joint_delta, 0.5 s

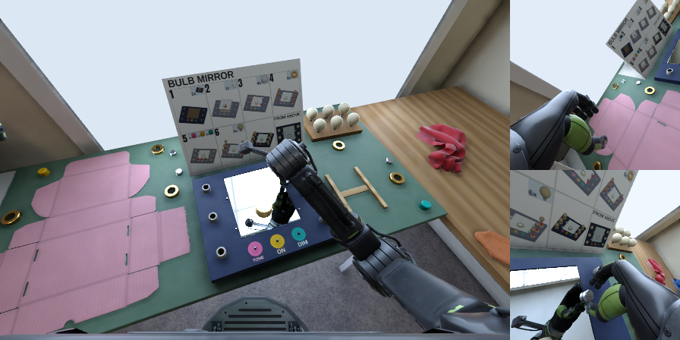R joints 31 10 -41 109 -6 -109 60, 477 -91 61, -1 0 -100, 91 -42 0, 30, tips 15 25 124, 24 70 125, 7 70 125, -10 40 60, -22 40 53. L joints 98 101 -71 108 99 -79 -2, 362 483 309, 1 -1 -100, -98 19 -1, 45, tips 15 -17 124, 21 -77 125, 4 -77 125, -12 -78 122, -27 -80 109. Torso joints 396. Base. Head 0 52. Camera 96 3 578, 62 0 -78, 0 -100 0

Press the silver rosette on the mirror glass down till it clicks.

R521514515465526528491501t500499500i500501500m500500500r500500505l501500506 L500500501500500499500501t500500500i500500500m500500500r500500500l500500500 B500500500
